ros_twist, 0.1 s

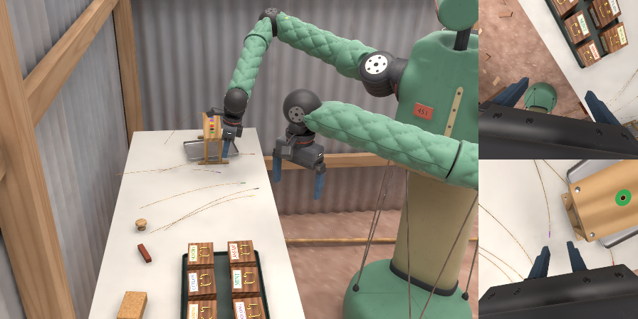R 472 -633 879, 11 -16 -98, -81 -59 0, 34. L 783 -114 1092, 0 0 -100, 0 -100 0, 110. Camera 1665 442 1740, -67 -56 -49, -65 76 0

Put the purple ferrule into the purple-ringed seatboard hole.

right_twist: {linear: {x: 0.117, y: -0.036, z: -0.106}, angular: {x: 0.44, y: 0.27, z: -0.10}}
right_gripper: {position: 0.034}
left_twist: {linear: {x: 0.000, y: 0.000, z: 0.000}, angular: {x: 0.00, y: 0.00, z: 0.00}}
left_gripper: {position: 0.110}
